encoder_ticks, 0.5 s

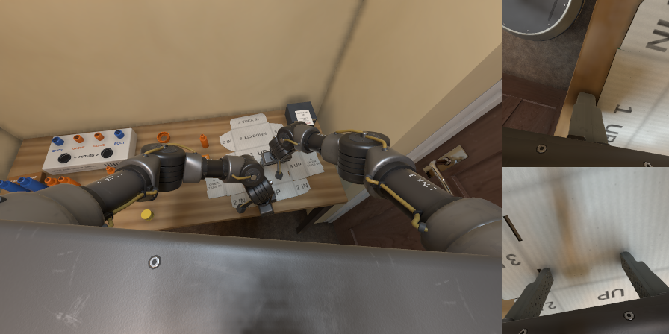R joints 55 0 -100 41 -43 -20 107, 570 -59 17, 23 8 -97, -31 95 0, 88. L joints 46 1 -99 71 -51 -35 75, 372 -39 14, 6 -17 -98, 95 31 0, 0. Torso joints 917. Base. Head 4 62. Camera 109 4 834, 47 3 -88, 7 -100 0
2673,2046,909,2513,1560,1819,3267,88,2576,2059,918,2853,1464,1645,2903,0,917,0,0,2048,2094,2754

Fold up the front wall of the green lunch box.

2658,2026,902,2459,1578,1845,3246,88,2597,2061,897,2880,1464,1611,2932,0,915,0,0,2048,2093,2754
